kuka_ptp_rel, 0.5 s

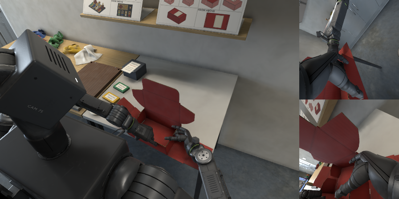R joints 3 42 -29 104 109 -26 24, 450 -91 85, -5 100 -7, 96 3 -27, 57, tips 13 -10 103, 14 81 106, 5 37 62, -8 34 56, -18 33 50. L joints 66 36 -97 126 41 -51 10, 367 -13 70, 25 4 -97, -9 100 1, 57, tips 13 11 103, 12 -82 105, 5 -36 62, -8 -34 56, -18 -33 50. Torso joints 716. Base. Camera -62 -314 817, 62 38 -69, 46 -89 -8

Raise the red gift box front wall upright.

R: PTP_REL {A1 -3.17, A2 -4.60, A3 4.52, A4 -1.66, A5 2.63, A6 -1.96, A7 -11.21}
R: GRIP(59.9)
R: SET_index({index_x -0.6, index_y -2.3, index_z 1.1})
R: SET_middle({middle_x 0.0, middle_y 0.0, middle_z 1.1})
L: PTP_REL {A1 0.25, A2 -0.05, A3 0.01, A4 -0.73, A5 0.63, A6 0.52, A7 -0.60}
L: GRIP(55.2)
L: SET_index({index_x 1.2, index_y 1.6, index_z 0.5})
